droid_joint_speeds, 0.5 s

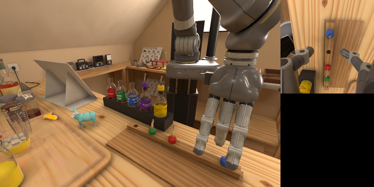R joints 21 35 39 103 -44 61 37, 591 88 136, -1 0 -100, 93 -38 -1, 65, tips 0 -45 175, 30 123 159, 0 43 178, -30 124 158. Torso joints 878. Base. Camera 947 -42 373, -89 -25 -37, -26 97 -3

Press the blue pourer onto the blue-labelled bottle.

[-0.12, 0.11, -0.05, -0.12, -0.05, 0.03, 0.05, 0.57, 0.000, 0.000, 0.000, 0.000, 0.000, 0.000, 0.000, 0.000, 0.000, 0.000, 0.000, 0.000, 0.000, 0.000, 0.000, 0.000]
